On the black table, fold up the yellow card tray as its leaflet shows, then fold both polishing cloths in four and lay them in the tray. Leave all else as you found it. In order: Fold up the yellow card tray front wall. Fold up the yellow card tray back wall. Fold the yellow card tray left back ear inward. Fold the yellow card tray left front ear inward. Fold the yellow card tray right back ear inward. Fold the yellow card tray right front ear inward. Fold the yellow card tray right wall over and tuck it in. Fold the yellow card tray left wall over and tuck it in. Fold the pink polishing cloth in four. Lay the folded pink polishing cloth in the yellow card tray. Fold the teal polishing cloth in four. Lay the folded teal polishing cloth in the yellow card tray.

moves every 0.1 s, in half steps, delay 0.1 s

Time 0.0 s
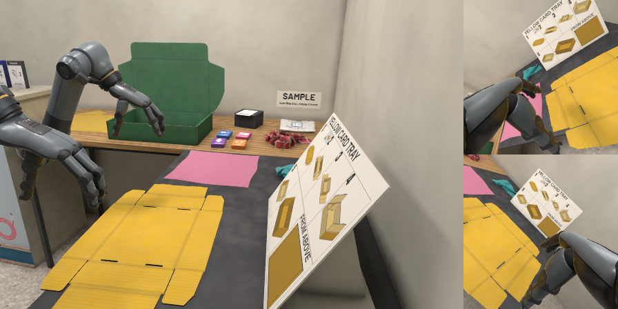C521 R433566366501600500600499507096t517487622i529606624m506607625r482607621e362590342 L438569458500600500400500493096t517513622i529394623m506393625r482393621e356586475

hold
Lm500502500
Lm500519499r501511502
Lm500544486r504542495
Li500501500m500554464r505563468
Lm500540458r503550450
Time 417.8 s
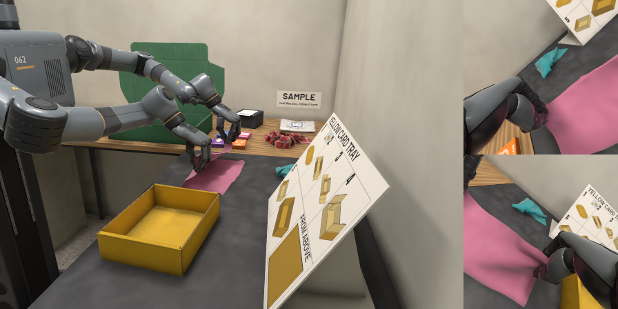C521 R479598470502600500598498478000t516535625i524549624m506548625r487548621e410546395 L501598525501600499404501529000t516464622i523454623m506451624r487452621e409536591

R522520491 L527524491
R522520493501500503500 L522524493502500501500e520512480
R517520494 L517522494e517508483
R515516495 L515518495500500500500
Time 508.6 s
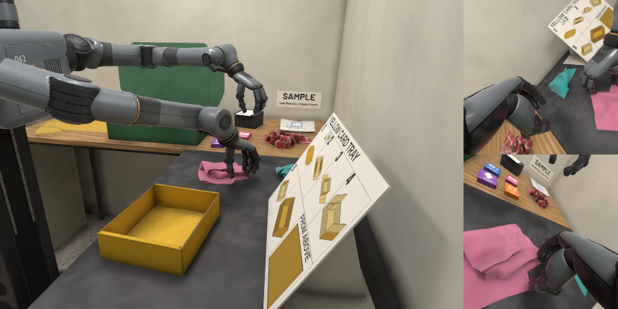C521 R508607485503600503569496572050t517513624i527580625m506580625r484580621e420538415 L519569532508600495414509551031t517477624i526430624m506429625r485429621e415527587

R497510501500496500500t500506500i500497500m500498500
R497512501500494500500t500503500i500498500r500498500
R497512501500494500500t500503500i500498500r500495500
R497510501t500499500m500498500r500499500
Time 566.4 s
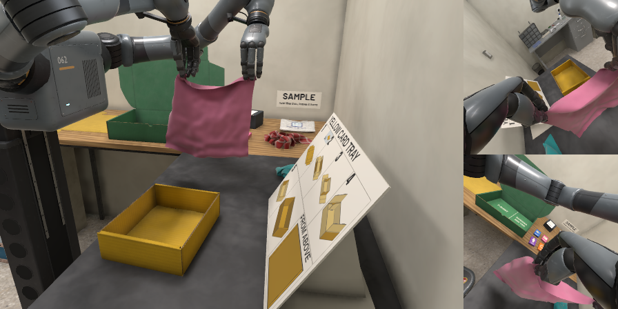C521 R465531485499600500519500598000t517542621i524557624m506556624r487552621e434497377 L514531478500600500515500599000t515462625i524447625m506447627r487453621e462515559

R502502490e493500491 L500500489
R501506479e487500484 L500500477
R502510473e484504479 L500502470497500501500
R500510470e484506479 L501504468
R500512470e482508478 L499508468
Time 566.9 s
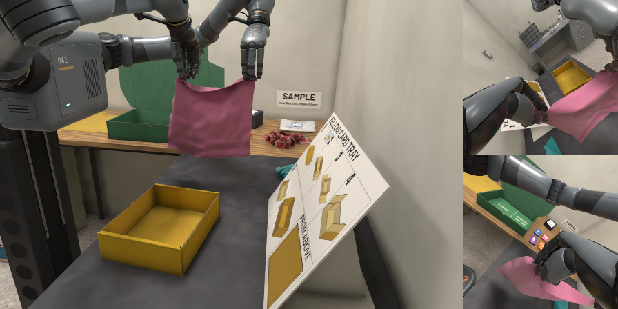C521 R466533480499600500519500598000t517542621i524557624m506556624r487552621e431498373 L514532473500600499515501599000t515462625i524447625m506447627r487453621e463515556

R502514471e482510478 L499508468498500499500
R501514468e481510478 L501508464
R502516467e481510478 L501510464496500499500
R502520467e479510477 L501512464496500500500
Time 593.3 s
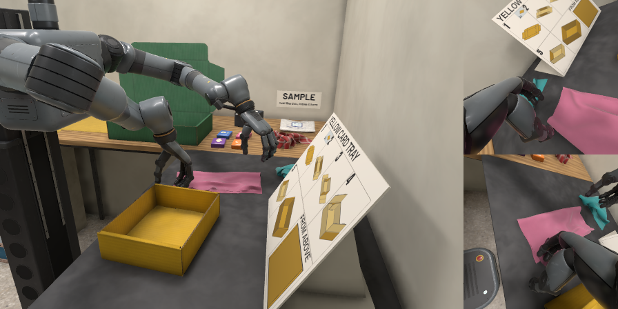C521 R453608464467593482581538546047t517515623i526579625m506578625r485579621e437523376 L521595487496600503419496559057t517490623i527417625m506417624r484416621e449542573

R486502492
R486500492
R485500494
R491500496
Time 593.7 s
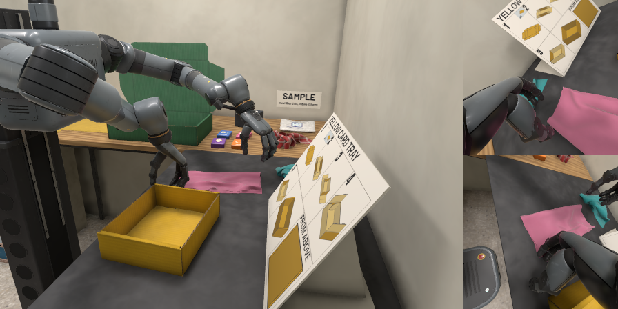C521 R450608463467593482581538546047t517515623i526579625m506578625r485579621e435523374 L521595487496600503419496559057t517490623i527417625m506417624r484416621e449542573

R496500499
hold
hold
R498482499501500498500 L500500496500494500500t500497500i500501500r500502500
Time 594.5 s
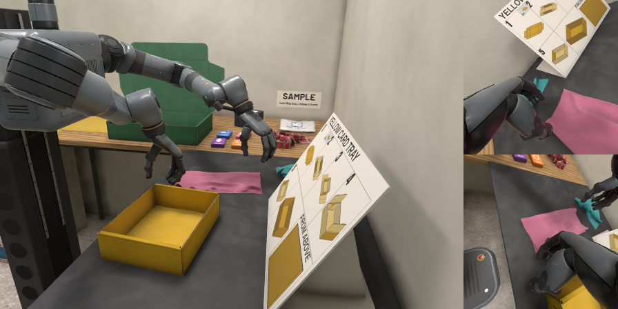C521 R449600462471594484582533546047t517515623i526579625m506578625r485579621e433519371 L521595485496600502414496551050t517485623i527419625m506417625r484418621e450543571

R522462487504502495500e476506474 L498506489500486500500
R529464481505502493500e463542467 L498508489500486500500t500503500
R531468475503502493500e464538470 L498508489500486500500
R534472472502502494500e472508477 L498508489503486499500
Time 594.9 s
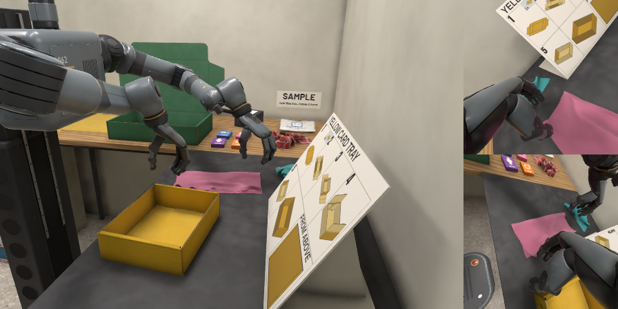C521 R455592458475596487585528545047t517515623i526579625m506578625r485579621e426523365 L521596482496600502409495541051t517487623i527420625m506419624r484419621e451546569

R536476473502504494500 L498508489501486498500
R533482474503504493500 L497510490500486500500
R529486475502502494500 L497510490500486500500
R526490471504502495500 L498510489500486500500
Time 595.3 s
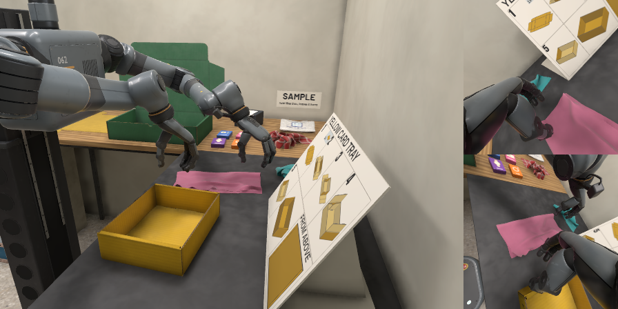C521 R462588452479597489587524544047t517515623i526579625m506578625r485579621e421521361 L520598480496600502405496532051t517487623i527420625m506419624r484419621e452548566

R525490469 L498510489500486500500
R525492469501502496500 L497510490500486500500
R525492469502502494500 L496510492500486500500
R523494466502502494500 L496512492500488500500
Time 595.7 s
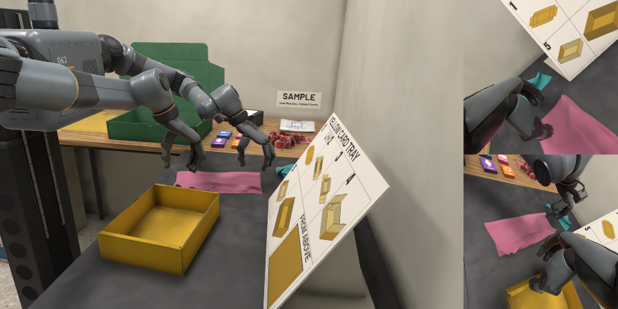C521 R468586446482598491588520543047t517515623i526579625m506578625r485579621e416519358 L520601478496600501402496521051t517487623i527420625m506419624r484419621e452551563

R523494466501502496500 L498514493500488500500
R522496465501504496500 L498516493500488500500
R521496467 L498516493500490500500
R519498467501502496500 L498514493500490500500
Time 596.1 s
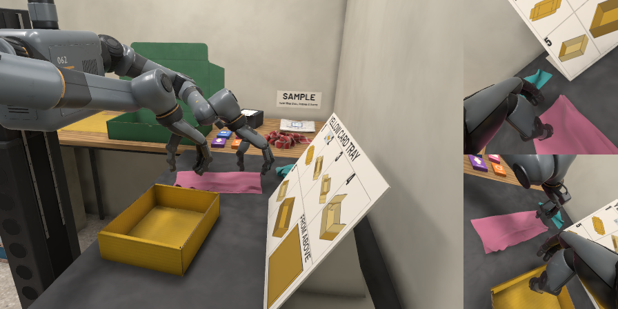C521 R472585439484598493589517542047t517515623i526579625m506578625r485579621e411517355 L519604476496600501401496513051t517487623i527420625m506419624r484419621e453554560

R518498470 L498514495500490500500
R515498471501502496500 L498514495500492500500
R514498475 L498514495500492500500
R508500484
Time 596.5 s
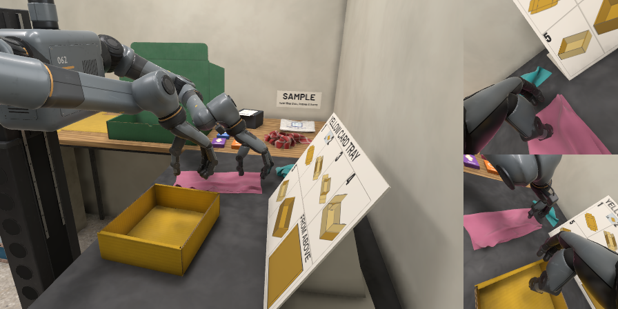C521 R476585433487599494590515541047t517515623i526579625m506578625r485579621e407515353 L519607475495600500400495506051t517487623i527420625m506419624r484419621e453556557

R504500495
L500500500
hold
hold
L500500500
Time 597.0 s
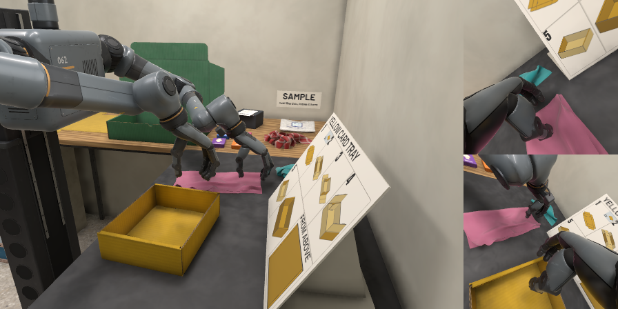C521 R477585432487599494590515541047t517515623i526579625m506578625r485579621e407515353 L519607475496600500400496506051t517487623i527420625m506419624r484419621e452556557

L500504500
L502512501
L502518501
L502518501
L503516499
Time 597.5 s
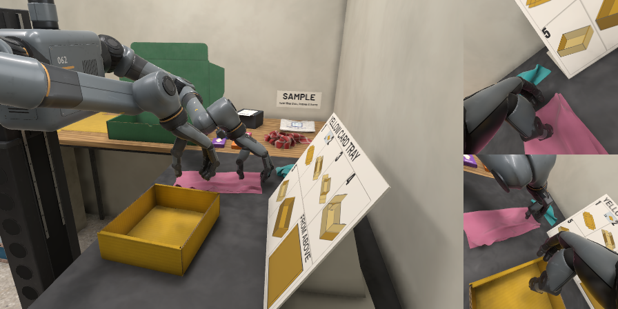C521 R477585432487599494590515541047t517515623i526579625m506578625r485579621e407515353 L519610475495600500400495506051t517487623i527420625m506419624r484419621e452557557

L503514499
L502510501e503496499
L500506500
L502504501
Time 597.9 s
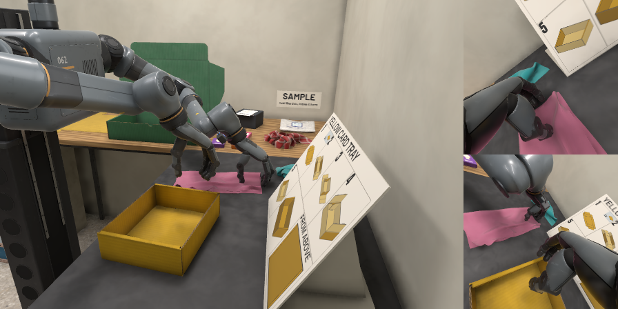C521 R477585432487599494590515541047t517515623i526579625m506578625r485579621e407515353 L520613475495600501400495506051t517487623i527420625m506419624r484419621e452557556

L500504500
hold
Li500499500
hold
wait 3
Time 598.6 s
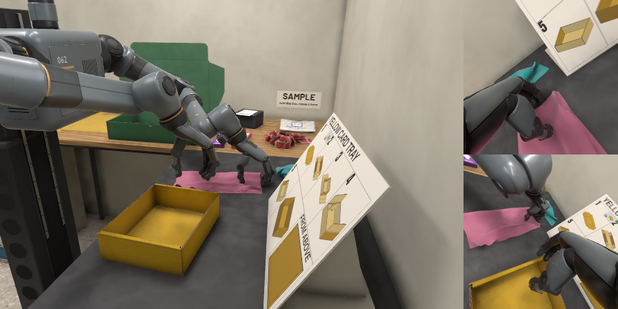C521 R476585432487599494590515541047t517515623i526579625m506578625r485579621e407515353 L520613475496600500400496506052t517487623i527419625m506419624r484419621e452557556

L499502502
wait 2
L502504501
L502504501501500503500
R500500500 Lm500500501
L500506500
Li500499501m500499501
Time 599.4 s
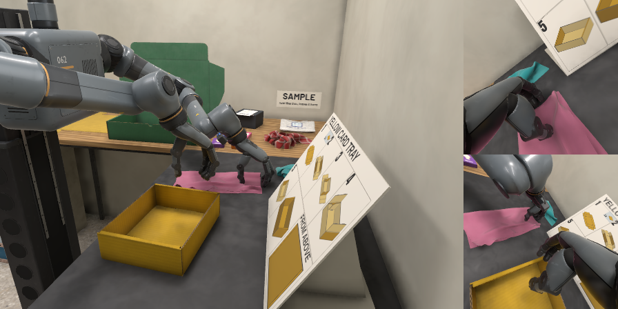C521 R476585432487599494590515541047t517515623i526579625m506578625r485579621e407515353 L520613475495600501400495506051t517487623i527420625m506420625r484419621e452557556

hold
hold
Lt500495500i500505500m500505500r500505500
hold
Lt500495500i500505499m500506499r500505500
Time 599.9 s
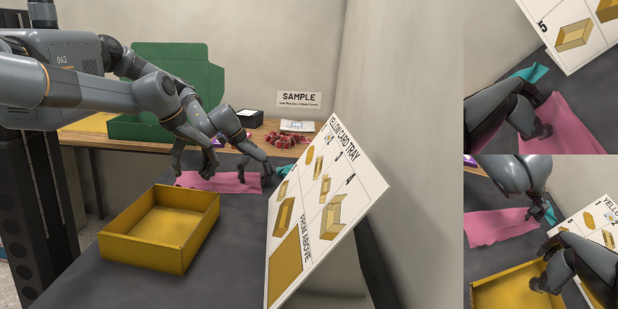C521 R476585432487599494590515541047t517515623i526579625m506578625r485579621e407515353 L520613475496600501400496506046t517484623i526421625m506423625r485422621e452557556

Lt500496500i499506499m500506499r500505500
Lt500496500m500505500r500505500
Lm500504500r500505500
Lt500496500i500505500m500504500r500505500
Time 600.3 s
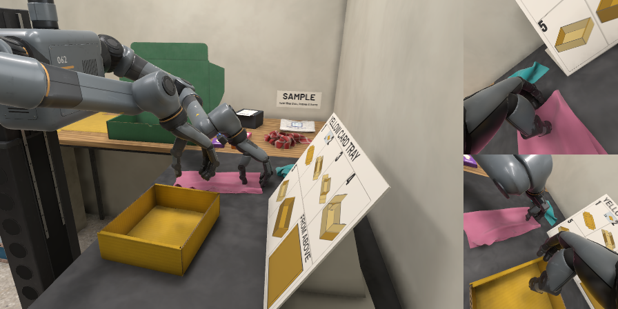C521 R476585432487599494590515541047t517515623i526579625m506578625r485579621e407515353 L520613475496600501400496506037t517480624i526424624m506428624r485427621e452557556

Lt500496500m500505500r500505500
Lt500496500r500505500
Lt500496500i500505500m500505500r500505500
Lt500496500m500505500r500505500
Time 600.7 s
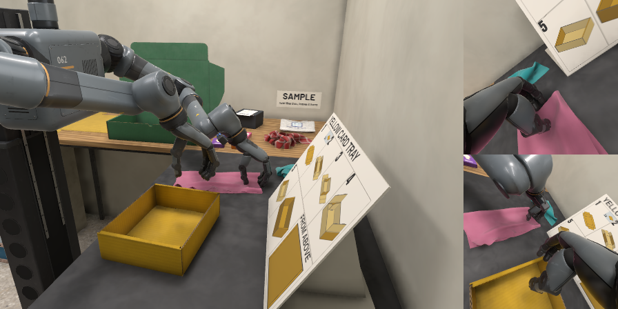C521 R476585432487599494590515541047t517515623i526579625m506578625r485579621e407515353 L520613475496600501400496506030t517476624i526426625m506434624r486434621e452557556

Lt500496500i500505500m500505500r500505500
Lt500496500i499506500m500505500r500505500
Lt500496500m500505500r500505500
Lt500496500i499507500m500505500r500505500
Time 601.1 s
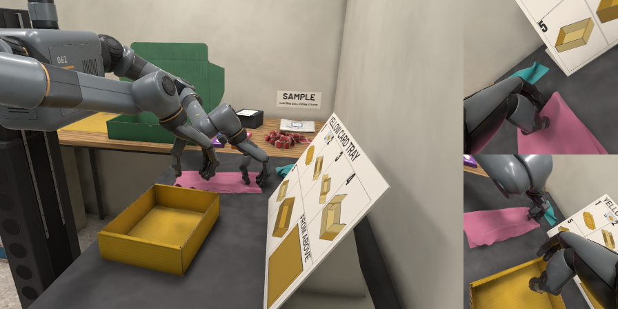C521 R476585432487599494590515541047t517515623i526579625m506578625r485579621e407515353 L520613475496600501400496506019t517470624i526429625m506441625r486441621e452557556

Lt500496500i499507500m500505500r500505500
Lt500496500i499508499m500505500r500505500
Lt500496500i499509499m500505500r500506500
Lt500495500i499508499m500506500r501506500
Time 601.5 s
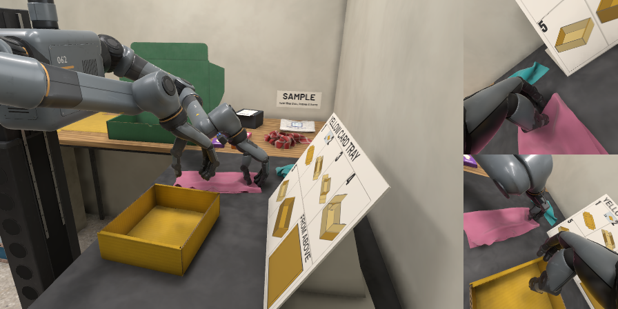C521 R476585432487599494590515541047t517515623i526579625m506578625r485579621e407515353 L520613475495600501400495506008t517466624i525436625m506446625r487447621e452557556

Lt500495500i499506500m500506500r500505500
Lt500495500i499506500m500505499
Lt500494500i499506500
L497506501t500493499i499507499
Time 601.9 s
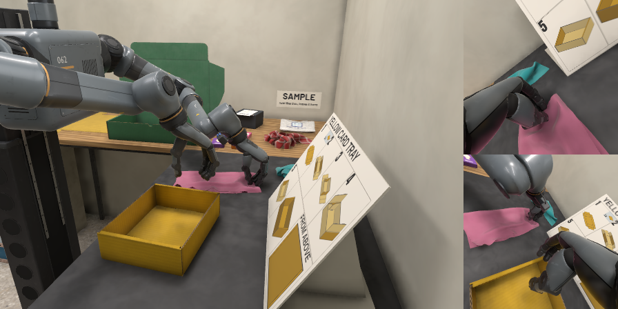C521 R476585432487599494590515541047t517515623i526579625m506578625r485579621e407515353 L520613475495600501400495506000t517463625i524442626m506450626r487452621e452557556

Lt500494499i499508499
L497506501t500497499i499508499
Li499507499
Lt500491497i500504498m500505498
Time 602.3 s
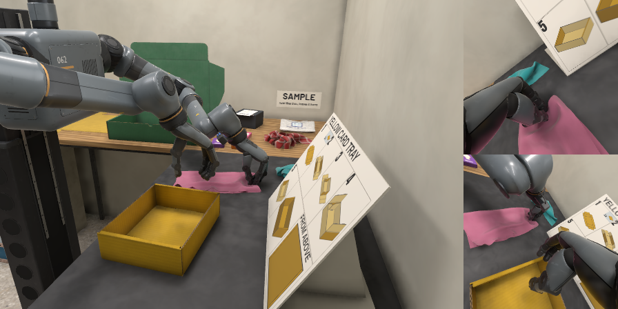C521 R476585432487599494590515541047t517515623i526579625m506578625r485579621e407515353 L520613475495600501400495506000t517462625i524450625m506449626r487452621e452557556

Lt501486496i500504498m500506497
Lt501483495i500504498m500507497
Lt501484495
hold
L497506501
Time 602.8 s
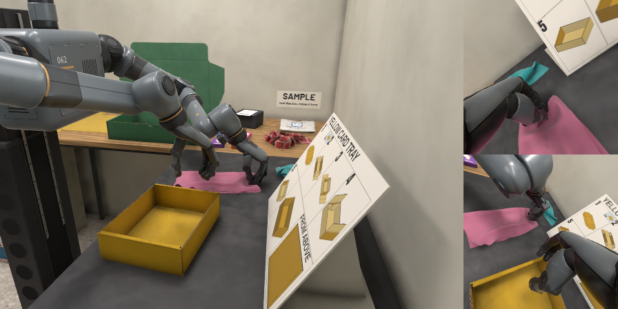C521 R476585432487599494590515541047t517515623i526579625m506578625r485579621e407515353 L520613475495600501400495506000t517459624i524450624m506448626r487452621e452557556

hold
hold
L496506500
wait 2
L496506500
hold
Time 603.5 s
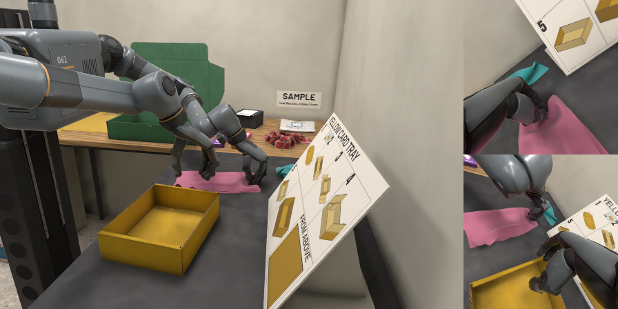C521 R476585432487599494590515541047t517515623i526579625m506578625r485579621e407515353 L519613475495600501400495506000t517459624i524450624m506448626r487452621e452557556

L495508502
hold
hold
L496508500
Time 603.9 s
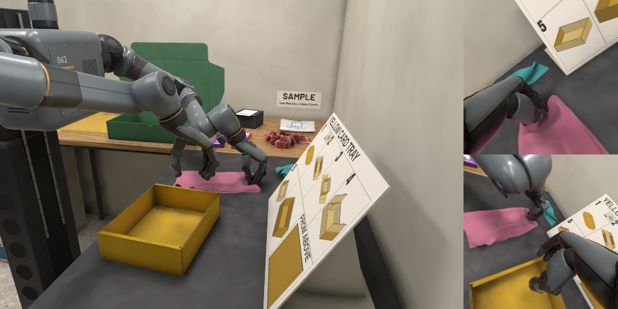C521 R476585432487599494590515541047t517515623i526579625m506578625r485579621e407515353 L519613475495600501400495506000t517459624i524450624m506448626r487452621e452557556

hold
hold
L493508502
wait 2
L496508500
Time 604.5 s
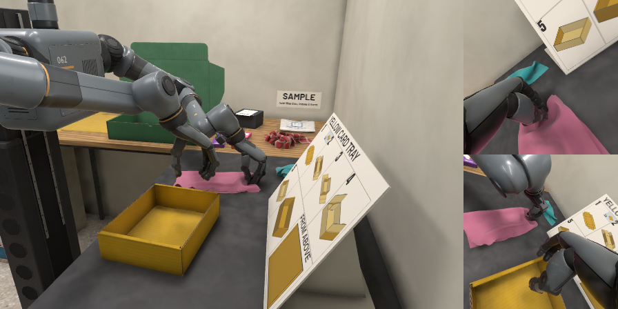C521 R476585432487599494590515541047t517515623i526579625m506578625r485579621e407515353 L518613475495600501400495506000t517459624i524450624m506448626r487452621e452557557

hold
hold
L496508500
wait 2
L496504500
L496500500
L496496500
L497490501
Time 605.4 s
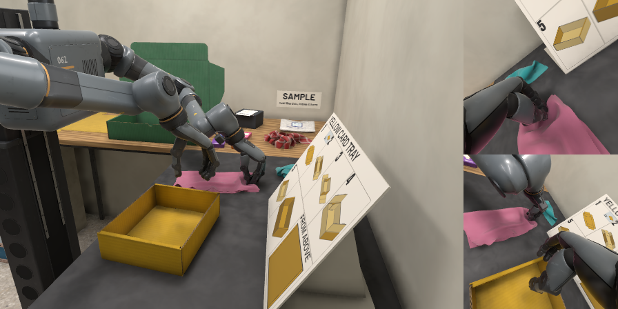C521 R476585432486599494590515541047t517515623i526579625m506578625r485579621e407515353 L517613475495600501400495506000t517459624i524450624m506448626r487452621e452557557

L498484499499500497500
L498482499
L498486499
L500488500
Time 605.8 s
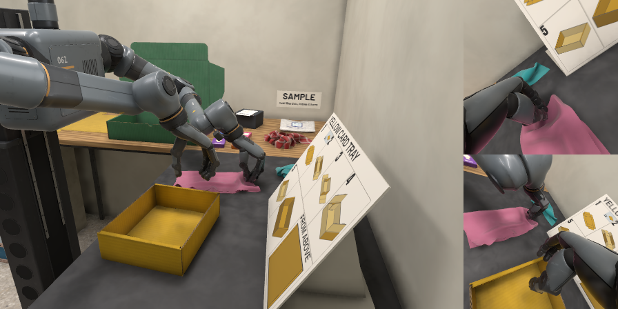C521 R476585432487599494590515541047t517515623i526579625m506578625r485579621e407515353 L517610475496600500400496506000t517459624i524449624m506449626r487452621e452557558

L500492500501500498500
L497494501
Li499506497
L500498500
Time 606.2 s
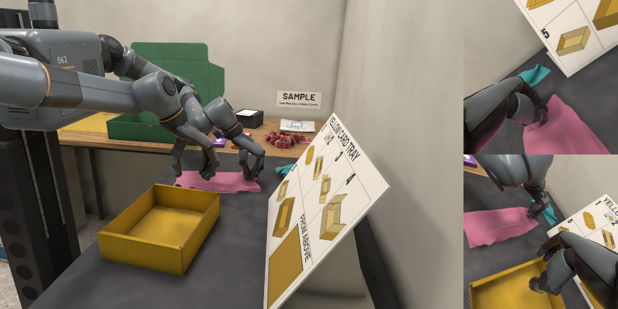C521 R476585432487599494590515541047t517515623i526579625m506578625r485579621e407515353 L517608475497600501400497506000t517459624i524449624m506448627r487452621e452556558

hold
hold
hold
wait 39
L496494500
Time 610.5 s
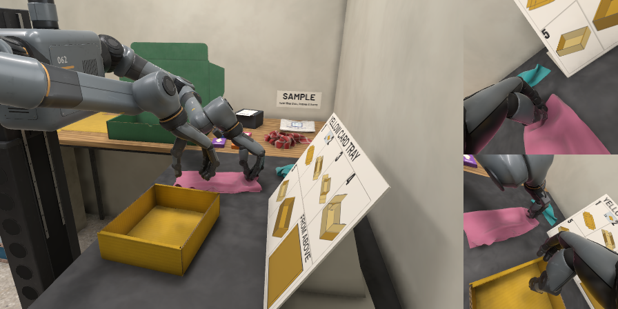C521 R476585432487599494590515541047t517515623i526579625m506578625r485579621e407515353 L517608475497600501400497506000t517459624i524449624m506449626r487452621e452556558

L494488500
L494486500
L492484499501500498500
L492482499
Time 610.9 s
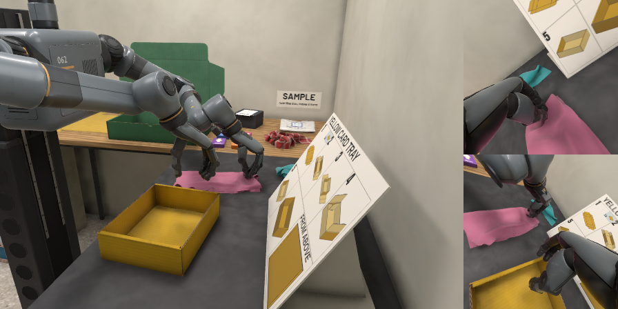C521 R476585432487599494590515541047t517515623i526579625m506578625r485579621e407515353 L516606475497600501400497506000t517459624i524449624m506449626r487452621e452556559

L491484501
L492486499
L494488500
L496488500
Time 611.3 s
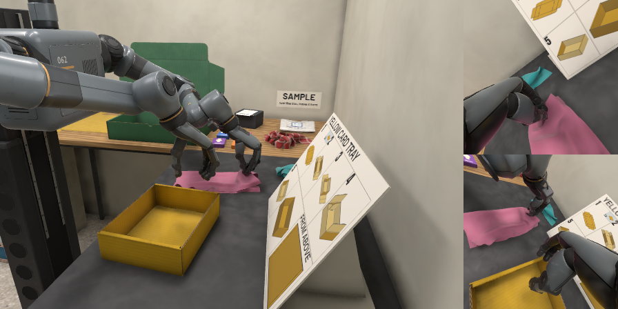C521 R476585432487599494590515541047t517515623i526579625m506578625r485579621e407515353 L514602475498600501400497506000t517459624i524449624m506449626r487452621e452555560

L496492500499500497500
hold
L500500500500500500500
hold
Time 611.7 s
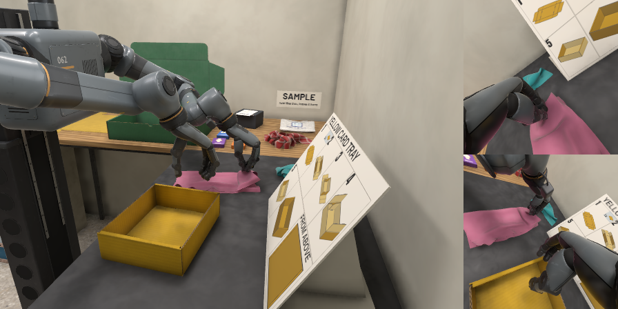C521 R476585432487599494590515541047t517515623i526579625m506578625r485579621e407515353 L514601475498600500400498506000t517459624i524449624m506449626r487452621e451555560

hold
hold
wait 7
L506502500
L513506500
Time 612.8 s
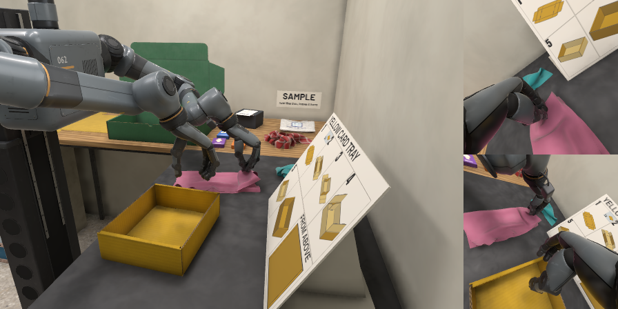C521 R476585432487599494590515541047t517515623i526579625m506578625r485579621e407515353 L514601475498600500400498506000t517458624i524449624m506449626r487452621e452555560

L515510499
L516512497
L516512497e507496494
L515510499
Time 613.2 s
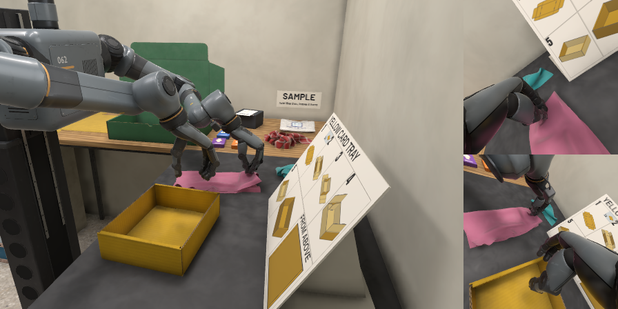C521 R476585432487599494590515541047t517515623i526579625m506578625r485579621e407515353 L517604475498600501400498506000t517458624i524449624m506449626r487452621e453555558

L515510499
L515512499
L513512499
L513512499
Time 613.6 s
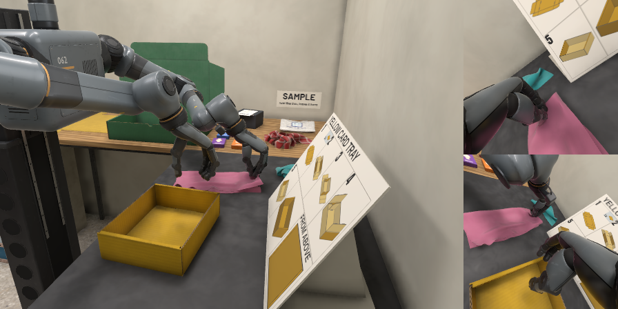C521 R476585432487599494590515541047t517515623i526579625m506578625r485579621e407515353 L521606475498600501400498506000t517458624i524449624m506449626r487452621e453555557

L511512498
L511514500
L511512500
L508512501
